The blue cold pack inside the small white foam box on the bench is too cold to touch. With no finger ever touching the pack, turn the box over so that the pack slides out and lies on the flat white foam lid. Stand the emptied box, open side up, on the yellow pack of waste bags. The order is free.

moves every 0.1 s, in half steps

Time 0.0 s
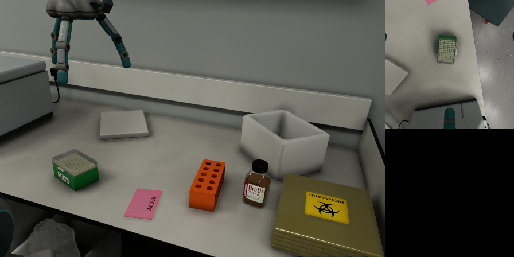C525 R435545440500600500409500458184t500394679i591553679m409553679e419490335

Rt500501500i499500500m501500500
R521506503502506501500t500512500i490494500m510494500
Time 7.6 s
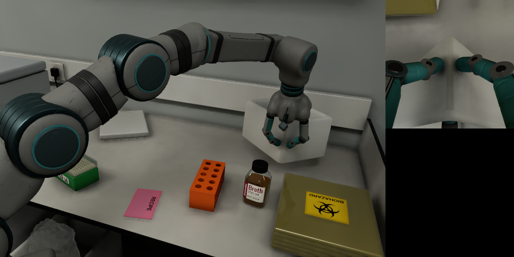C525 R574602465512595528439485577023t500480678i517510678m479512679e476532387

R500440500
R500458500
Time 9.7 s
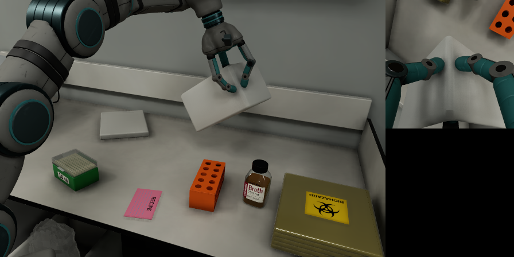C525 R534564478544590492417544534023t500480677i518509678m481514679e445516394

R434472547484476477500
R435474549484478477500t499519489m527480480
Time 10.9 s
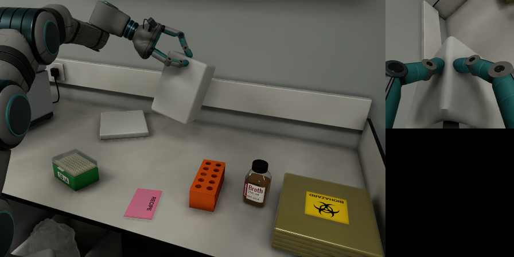C525 R495556513591541498459589482020t500481677i515508676m481514678e421524406

R441534550495486464500
R444540544496488465500
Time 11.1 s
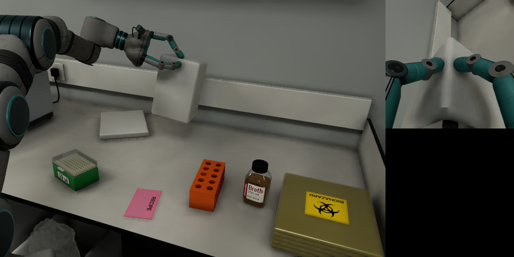C525 R488560519596529502472593478021t500480677i517508677m480513678e418529409

R446544539498488466500
R451546530498490466500
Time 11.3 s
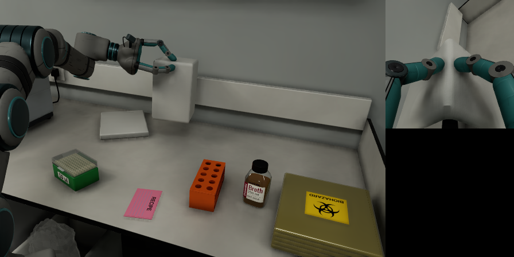C525 R484563523598520505482595476021t500480677i516508677m480512678e415533412

R459542523500492467500i475494486
R468534516500496471500
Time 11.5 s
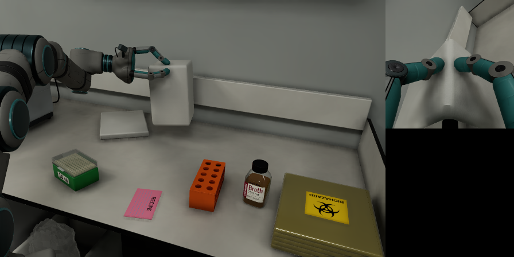C525 R478569526599505509497597474021t500480677i516508677m480512678e414538415

R476522509499498478500
R480512504500498482500
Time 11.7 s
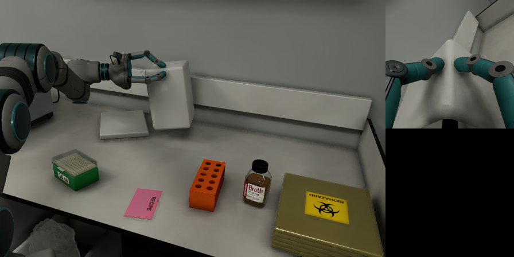C525 R475571528599497510506596474021t500480678i516508677m480512678e413542417

R479506501501498483500
R480502500502500486500
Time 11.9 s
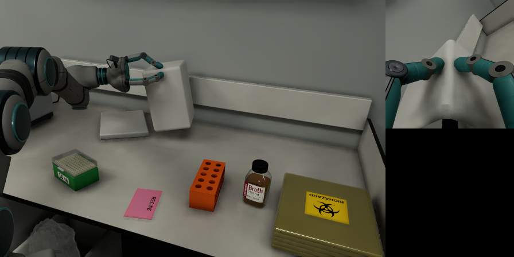C525 R473572528599491511512596474021t500480678i517508677m480512678e413544417

R478500499501500487500t499520488i475494487m526478480
R478500501501500487500
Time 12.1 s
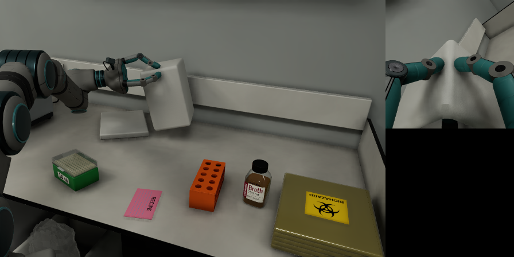C525 R470572528599487511516595474022t500480678i517508677m480512678e412546418

R478502501501500487500
R479500501501500487500
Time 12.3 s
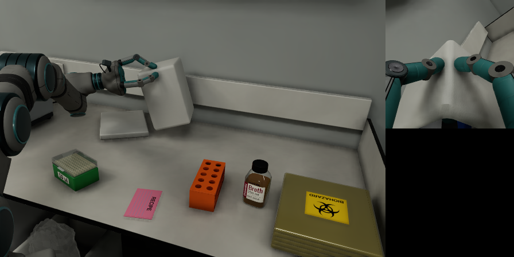C525 R468572528598483511519595473022t500480677i517508678m479511678e411548419

R478500501501500487500
R478504501499500488500
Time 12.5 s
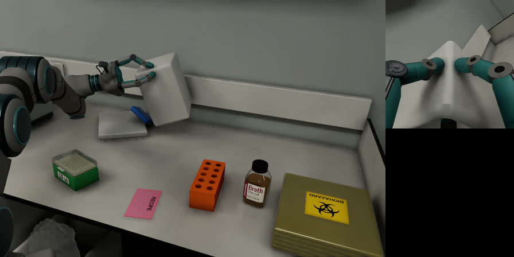C525 R465572528597478511524593474021t500481677i516509678m478509678e410550419

R478502501499500488500t499519489m529482479
R479500501501500487500
